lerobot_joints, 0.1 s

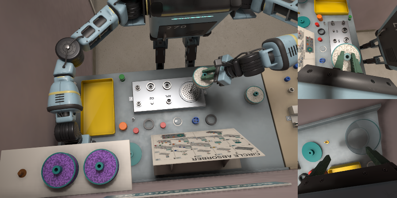R joints 114 53 -103 56 97 -69 3, 627 -514 124, 24 0 -97, 1 -100 0, 110. L joints 135 40 -105 117 -46 54 134, 367 39 261, -21 -57 -79, -94 34 0, 20. Torso joints 459. Base. Camera 736 -205 1133, -31 0 -95, 7 100 -2
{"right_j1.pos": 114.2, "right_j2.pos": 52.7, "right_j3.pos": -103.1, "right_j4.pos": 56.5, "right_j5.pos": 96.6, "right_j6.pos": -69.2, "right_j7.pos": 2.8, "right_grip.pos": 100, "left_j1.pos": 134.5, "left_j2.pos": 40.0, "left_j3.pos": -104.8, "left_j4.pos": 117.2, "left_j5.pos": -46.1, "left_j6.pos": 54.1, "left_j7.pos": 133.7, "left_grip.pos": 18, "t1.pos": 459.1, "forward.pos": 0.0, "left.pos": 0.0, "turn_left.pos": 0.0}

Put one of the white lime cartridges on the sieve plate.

{"right_j1.pos": 114.1, "right_j2.pos": 52.6, "right_j3.pos": -103.2, "right_j4.pos": 56.4, "right_j5.pos": 96.7, "right_j6.pos": -69.2, "right_j7.pos": 2.8, "right_grip.pos": 100, "left_j1.pos": 135.1, "left_j2.pos": 36.7, "left_j3.pos": -104.9, "left_j4.pos": 116.8, "left_j5.pos": -45.8, "left_j6.pos": 51.8, "left_j7.pos": 135.8, "left_grip.pos": 12, "t1.pos": 459.5, "forward.pos": -0.2, "left.pos": 0.0, "turn_left.pos": 0.0}
